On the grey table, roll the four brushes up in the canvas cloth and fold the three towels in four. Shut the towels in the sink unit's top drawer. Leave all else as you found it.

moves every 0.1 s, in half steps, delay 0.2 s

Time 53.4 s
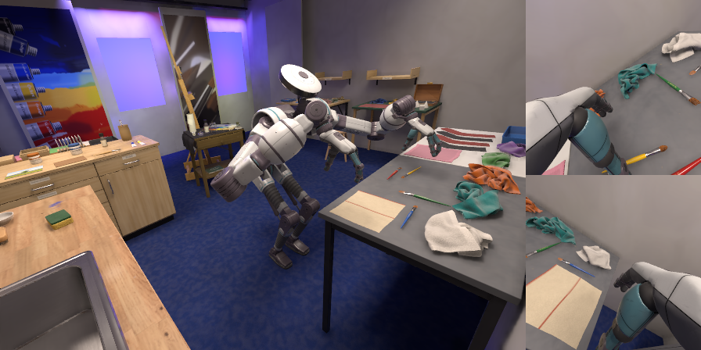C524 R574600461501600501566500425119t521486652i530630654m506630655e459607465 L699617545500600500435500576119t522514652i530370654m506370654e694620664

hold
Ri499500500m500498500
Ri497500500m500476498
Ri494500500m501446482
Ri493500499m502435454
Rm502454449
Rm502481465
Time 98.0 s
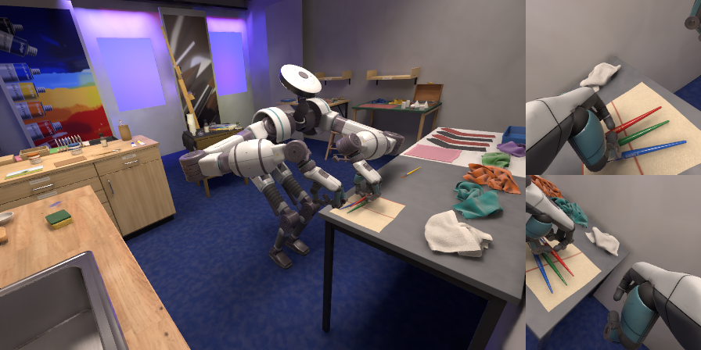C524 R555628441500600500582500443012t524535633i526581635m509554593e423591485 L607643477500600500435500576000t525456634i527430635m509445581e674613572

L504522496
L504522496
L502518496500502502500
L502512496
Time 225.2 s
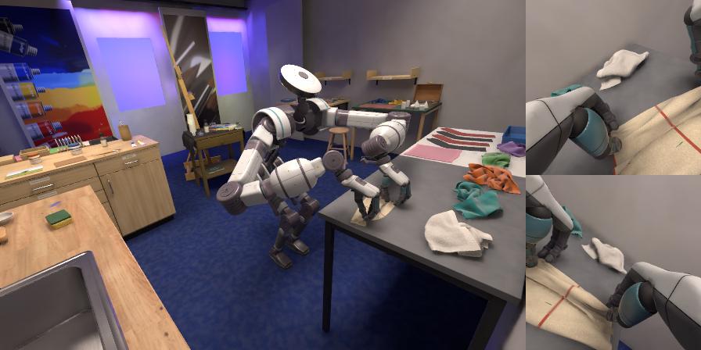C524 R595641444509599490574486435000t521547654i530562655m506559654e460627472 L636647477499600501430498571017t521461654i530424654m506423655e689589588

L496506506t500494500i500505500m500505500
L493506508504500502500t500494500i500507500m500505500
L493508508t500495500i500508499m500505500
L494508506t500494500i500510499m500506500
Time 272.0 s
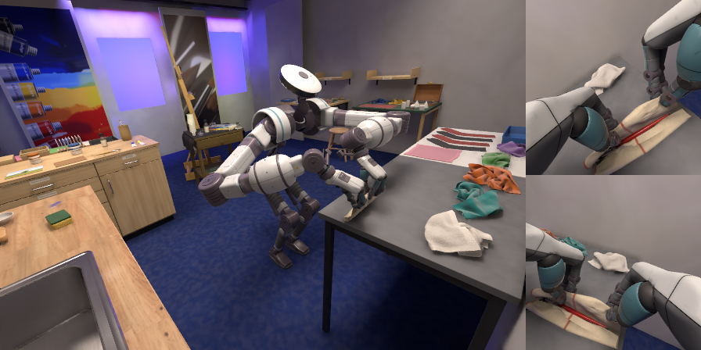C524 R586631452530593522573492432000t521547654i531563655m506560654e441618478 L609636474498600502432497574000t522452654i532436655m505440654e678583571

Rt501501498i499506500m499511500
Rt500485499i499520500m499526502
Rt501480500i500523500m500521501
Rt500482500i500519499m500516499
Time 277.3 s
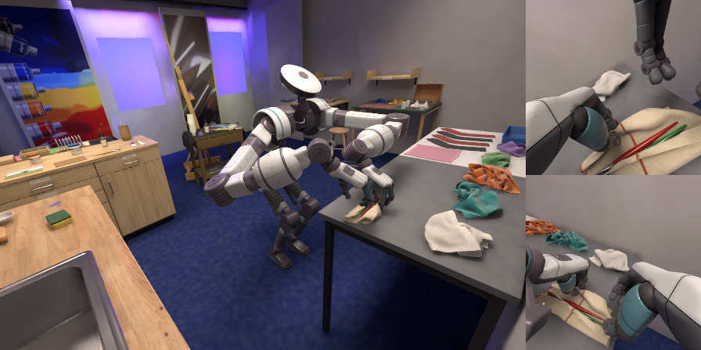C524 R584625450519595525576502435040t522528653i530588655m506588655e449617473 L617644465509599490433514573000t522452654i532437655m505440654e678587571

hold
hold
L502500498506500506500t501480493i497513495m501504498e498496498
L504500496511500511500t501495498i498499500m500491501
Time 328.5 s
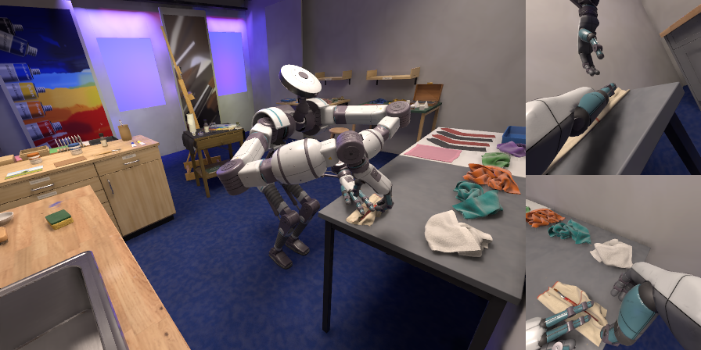C524 R591618437497588547579531447066t521515653i530601655m505601655e468597461 L593658477508591458483542589025t573372592i534342639m506311626e679574572

L477500482e482502477
L477500482e482500477
L481500485e483502481
L483502487e489502485
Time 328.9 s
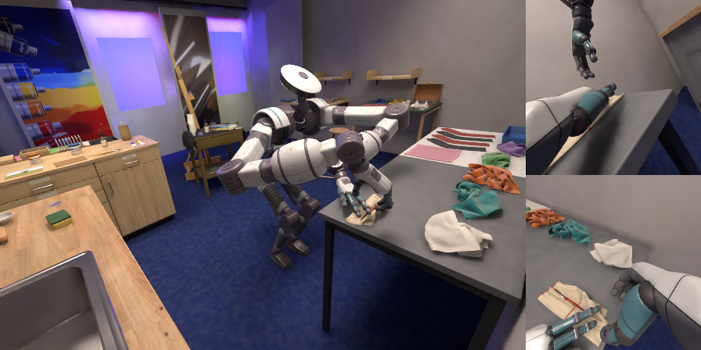C524 R591618437497588547579531447066t521515653i530601655m505601655e468597461 L588659473508591458483542589025t573372592i534342639m506311626e674575566

L487500491
L492502495
L496500496
hold
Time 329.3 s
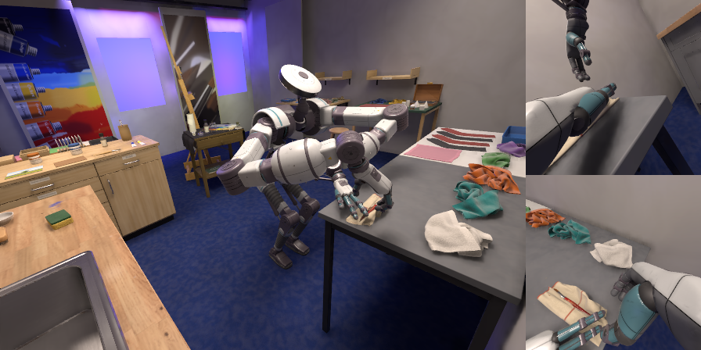C524 R591618437497588547579531447066t521515653i530601655m505601655e468597461 L585659471508591459483542589025t573372592i534342639m506311626e672575563

hold
hold
L500490506
L501480512
L504472526e515478517
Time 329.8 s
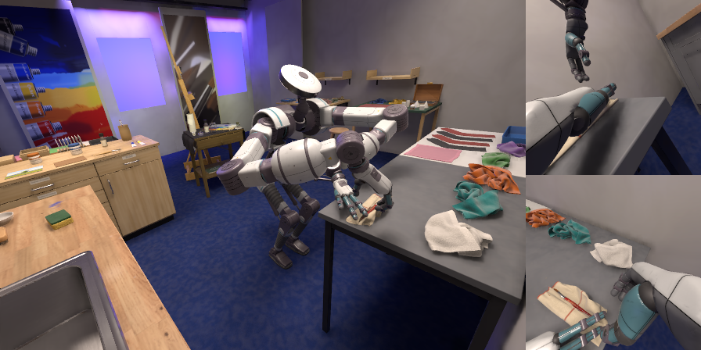C524 R591618437497588547579531447066t521515653i530601655m505601655e468597461 L584659470508591458483542589025t573372592i534342639m506311626e672575563

L509472545e520474526
L517478563e531478538
L529490576e537488549
L540498579e546490561
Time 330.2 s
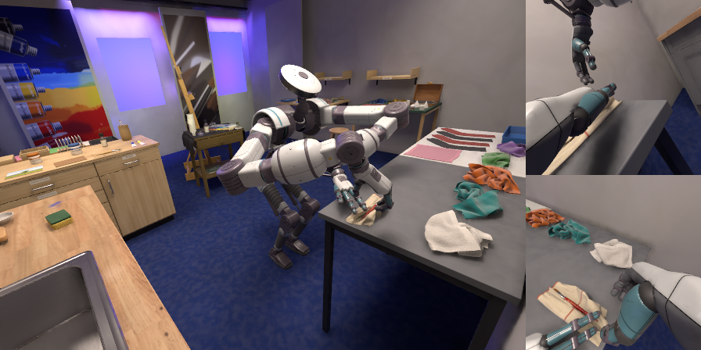C524 R591618437497588547579531447066t521515653i530601655m505601655e468597461 L585653477508590458484543589025t573372592i534342639m506311626e676571568

L547500576e549492570
L547504566e545500569
L542508551e538500561
L534508535e527498546
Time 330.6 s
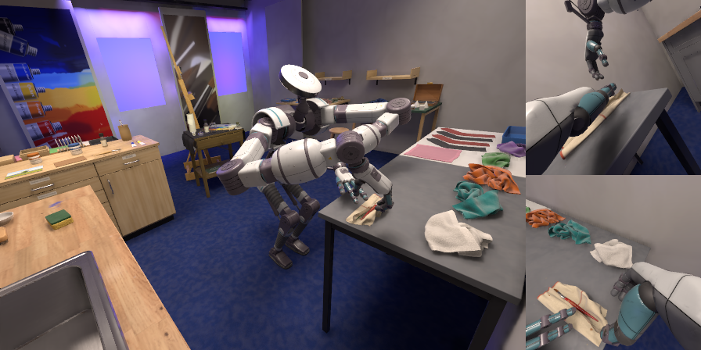C524 R591618437497588547579531447066t521515653i530601655m505601655e468597461 L592652491508590458484543589025t573372592i534342639m506311626e683570578

L522506522e518498531
L511504511e511498517
Le504496504
L500500500
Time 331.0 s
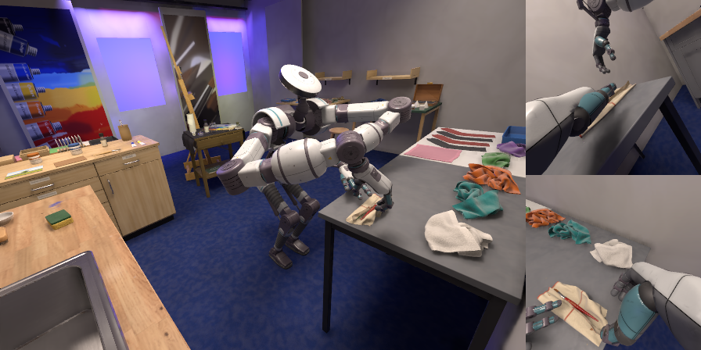C524 R591618437497588547579531447066t521515653i530601655m505601655e468597461 L600654500508590458484543589025t573372592i534342639m506311626e689571589

hold
Li501497497
Li502497497
Li502497497
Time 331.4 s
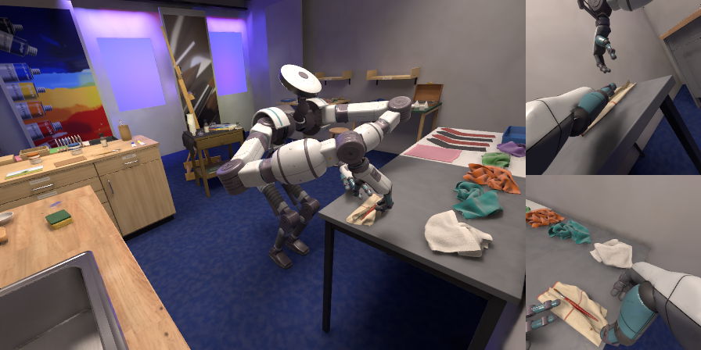C524 R591618437497588547579531447066t521515653i530601655m505601655e468597461 L600654500508591458483542589025t573372592i534342639m506311626e689570589

Li502494495
Li501494495
Li501494495
Li500495495
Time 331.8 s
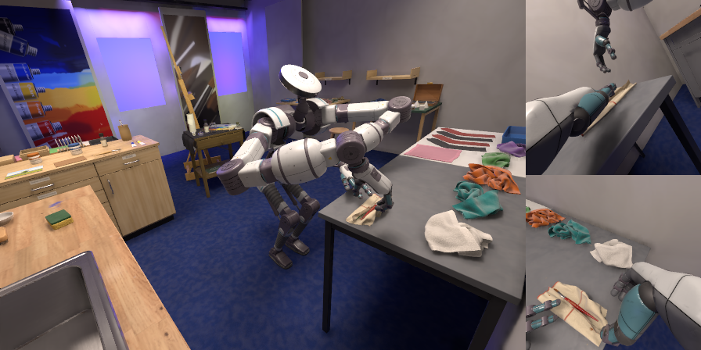C524 R591618437497588547579531447066t521515653i530601655m505601655e468597461 L600654500508591458483542589028t573372592i536336633m506311626e689570589

Li500495495
Li500495495
Li501495494
Li501495495
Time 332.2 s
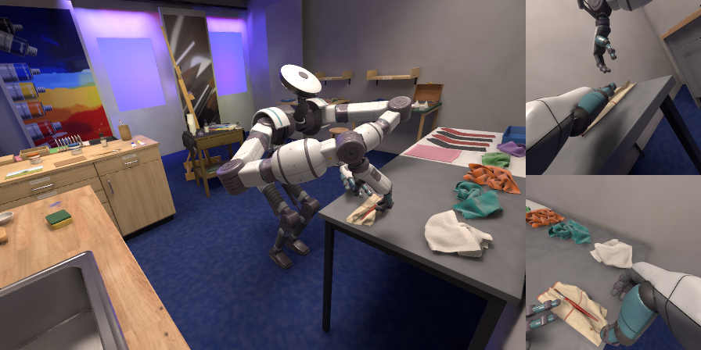C524 R591618437497588547579531447066t521515653i530601655m505601655e468597461 L600654500508591458483542589031t573372592i537330628m506311626e689570589

Li501496495
hold
hold
L500502500
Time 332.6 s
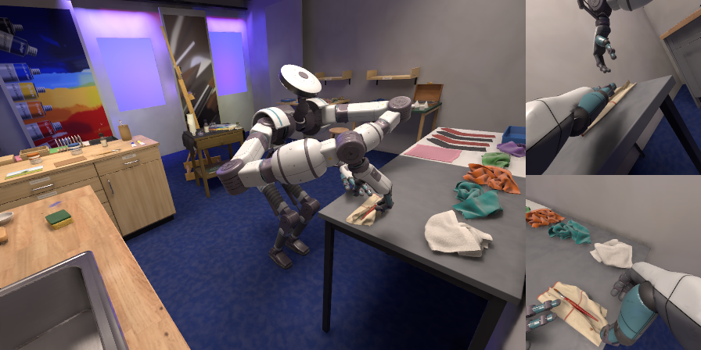C524 R591618437497588547579531447066t521515653i530601655m505601655e468597461 L600654500508591458483542589034t573372592i538324621m506311626e689570589

L500506500
L500510500
L500512502
L500514502
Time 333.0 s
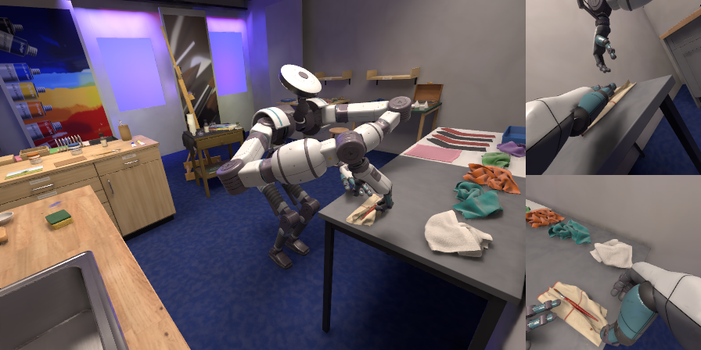C524 R591618437497588547579531447066t521515653i530601655m505601655e468597461 L600654500508591458483542589035t573372592i538323619m506311626e689571589

L500516502
L498518500e498510494
L498518500e498510494
L500518500e500514498
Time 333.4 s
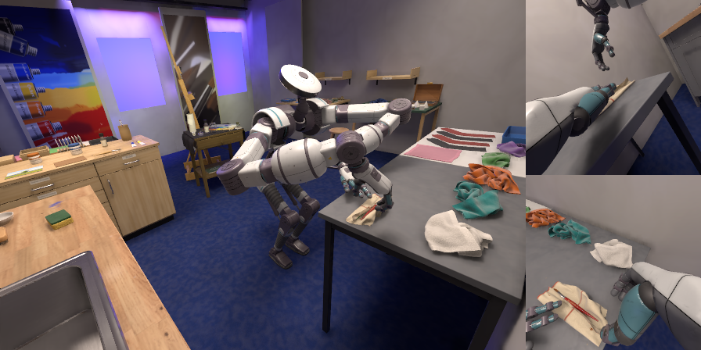C524 R591618437497588547579531447066t521515653i530601655m505601655e468597461 L600657500508591458483542589035t573372592i538323619m506311626e689573589

L502518500e502512500
L502518498e500512498
L502516496e500510498
L506514494
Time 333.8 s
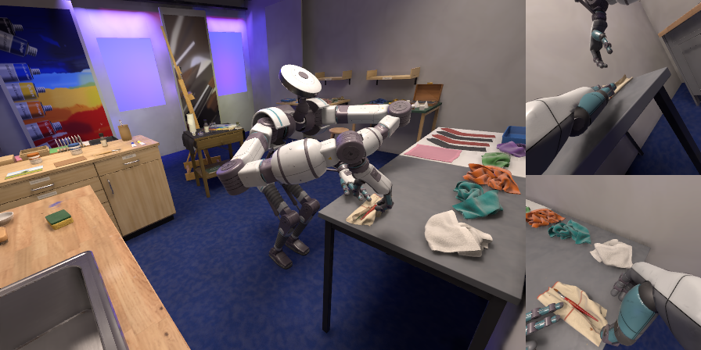C524 R591618437497588547579531447066t521515653i530601655m505601655e468597461 L600661500508591458483542589035t573372592i538323619m506311626e689576588

L509510493
L511506489
L513502487
L513502487
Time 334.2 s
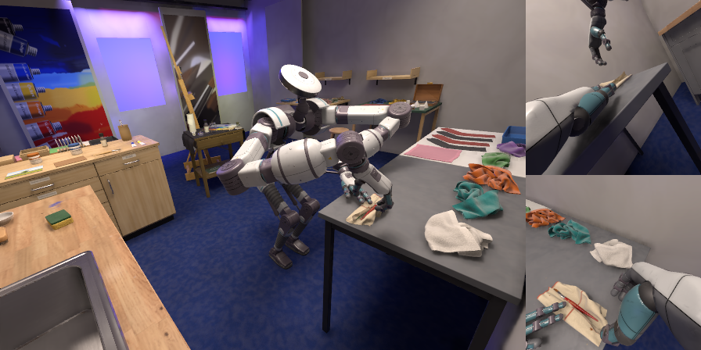C524 R591618437497588547579531447066t521515653i530601655m505601655e468597461 L601664499508591458483542589035t573372592i538323619m506311626e689578588

L511502489e504494504
L511504491e502494502
L507506492
L504506496
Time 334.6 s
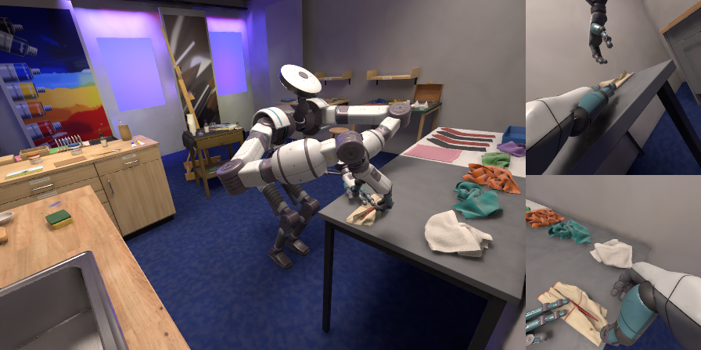C524 R591618437497588547579531447066t521515653i530601655m505601655e468597461 L604664497508591458484542589035t573372592i538323619m506311626e690578589

L502506498
hold
hold
hold
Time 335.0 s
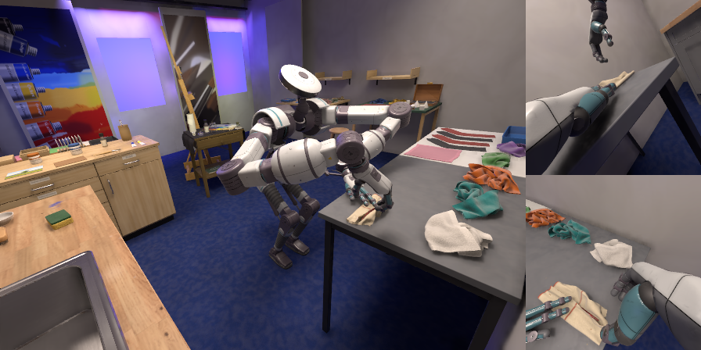C524 R591618437497588547579531447066t521515653i530601655m505601655e468597461 L605665495508590458483543589035t573372592i538323619m506310625e690578589

hold
hold
hold
hold
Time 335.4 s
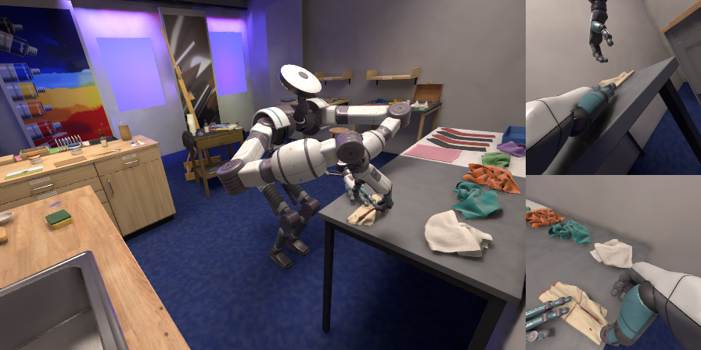C524 R591618437497588547579531447066t521515653i530601655m505601655e468597461 L605666495508590458483543589036t573372592i538323619m506309624e690578589

hold
R506502502498502500500t500505500i500497500m500496500 L500498500502502502500
R514504505t500509500i500493500m500493500 L502494502502504502500
R523506510496502502500t500511500i500491500m500490500 L504490504500506500500
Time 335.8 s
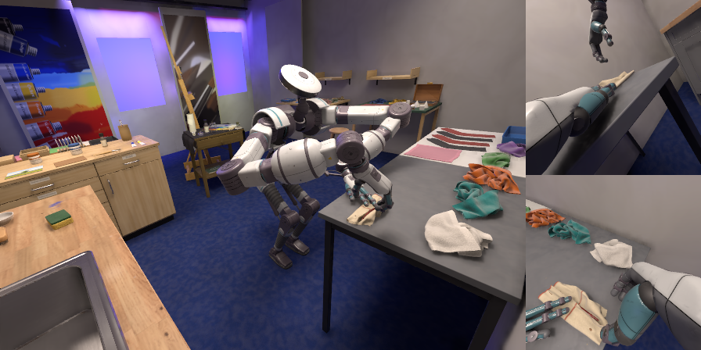C524 R591618437497588547579531447065t521515653i530601655m505601655e468597461 L605666496508590458484543589036t573372592i538323619m506309624e690578589

R531506512492504503500t500504500i500494500m500494500 L506486504500510500500
R541508519490506503500t500503500i500494500m500494500 L508482505500512500500e510470525
R544512523490506505500t500503500 L508482507500514500500
R544516525488506505500t500502499i500497499m500498499 L503488508500514500500
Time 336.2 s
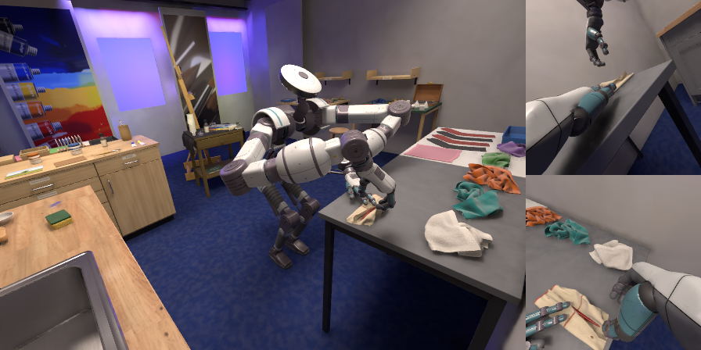C524 R597620439497591542576530442046t521524654i530591655m505591655e472597459 L606663496505590458490543590035t573372592i538323619m506310626e692574594

R546516525488506505500t500508499i500494499m500497499 L501492508500514502500
R544518529488506503500t500499500i500499500m500499500 L499496510500514502500
R542518531488506503500t500503500i500498500m500499500 L495500512502514500500
R538520533488504503500t500498500i500503500m500501500 L491500515502514500500
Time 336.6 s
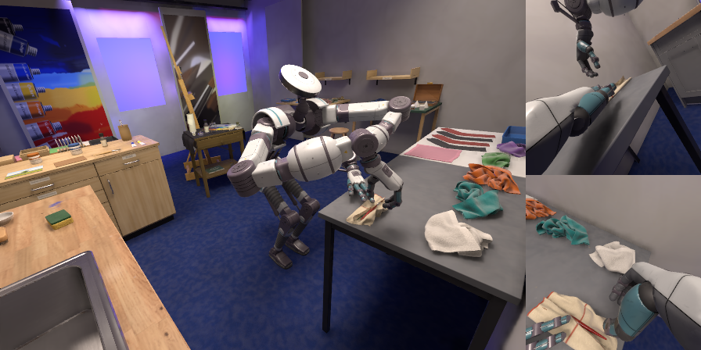C524 R605623444495593536573528437036t521530653i530586654m505587654e478598458 L606661498501590457497543590035t573372592i538323619m506310626e693572598

R536520533490504501500i500502500e528502496 L489498515500514500500e507492519
R534524535490502499500 L491500515500514502500e507490519
R534524535490502499500 L491500515500514502500
R534528535492502501500 L493504512500512500500
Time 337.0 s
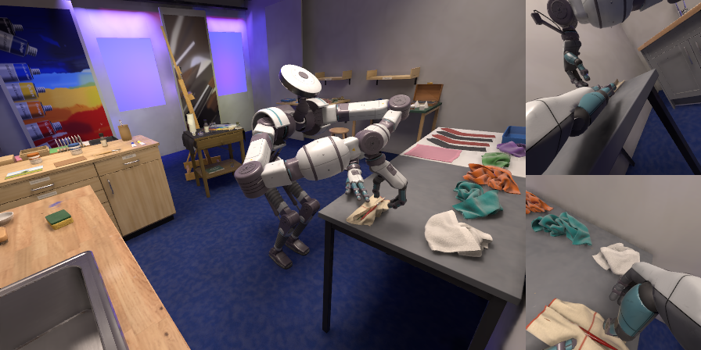C524 R613627450495596528570524433039t521528653i530588654m505588654e485599457 L604661501497591458507542590035t573372592i538323619m506310626e695570602

R532526532492504501500 L496508506500512500500
R528526530492504499500 L498518502
R520522526494502500500 L500522500
R515516519496502500500 L500520500
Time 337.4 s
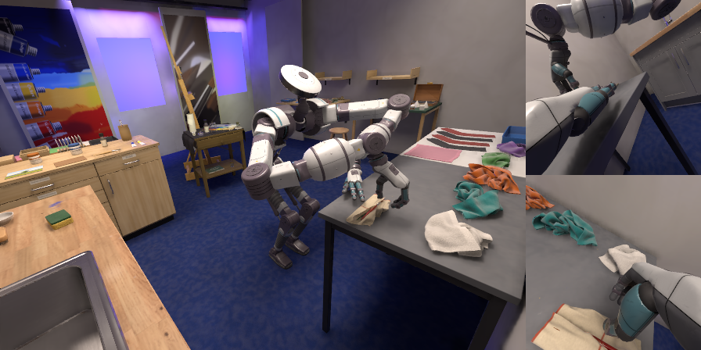C524 R620633457494597522569520430040t521528653i530588654m505588654e491602457 L603662503493591458515542589035t573372592i538323619m506310626e696570605

R509510513496502500500 L500514500e498510496
R506506506498500500500 L500508500
R502502502
hold
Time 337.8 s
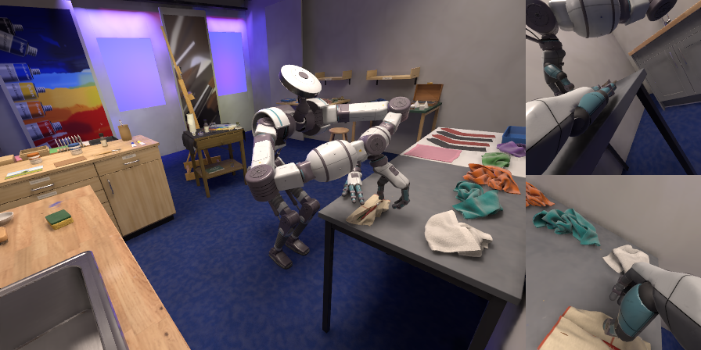C524 R623636460495598518568517428040t521528653i530588654m505588654e495604457 L602666503493590458515543589035t573372592i538323619m506310625e696573605

hold
R500506500
R498512500
R496522500498500498500
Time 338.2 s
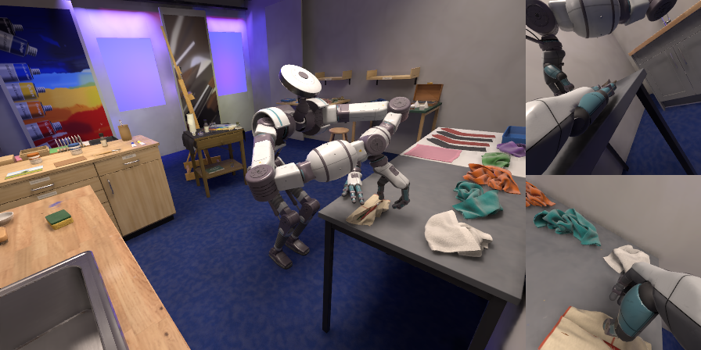C524 R623636460495598519568517429040t521528653i530588654m505588654e495604457 L602666503493590458515543589035t573372592i538323619m506310625e696574605

R494530500498500496500e482508503
R494534502498500496500
R494532500
R496526502498500498500
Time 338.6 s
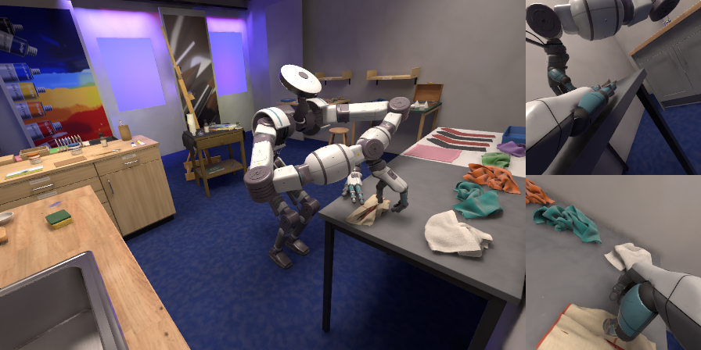C524 R622641460497598518568515429040t521528653i530588654m505588654e493605457 L602666503493590458515543589035t573372592i538323619m506310625e696574605

R498518502500500498500
hold
R500502498
hold
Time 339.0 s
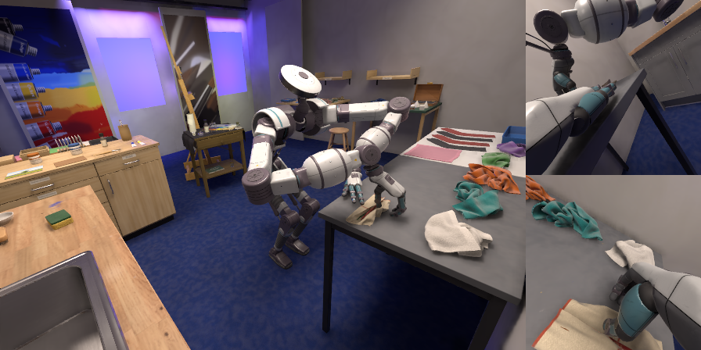C524 R622646460498598517568514428040t521528653i530588654m505588654e490608458 L602666503493590458515543589035t573372592i538323619m506310625e696574605

hold
R498500502t500501500i500499500m500499500
Rt500504500i500496500m500496500
R498500502
R498500502t500504500i500496500m500496500
